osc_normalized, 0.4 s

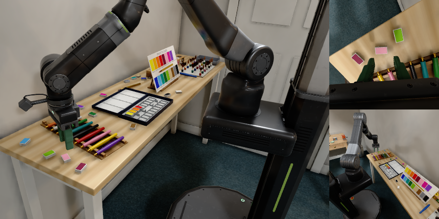R 540 358 61, 0 0 -100, 84 -54 0, 41. Base. Camera 98 857 497, 24 -86 -45, -95 -31 7

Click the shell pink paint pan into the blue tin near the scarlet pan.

[0.016, 0.076, -0.099, -0.010, 0.006, -0.035, 0.26, 0.000, 0.000, 0.000]
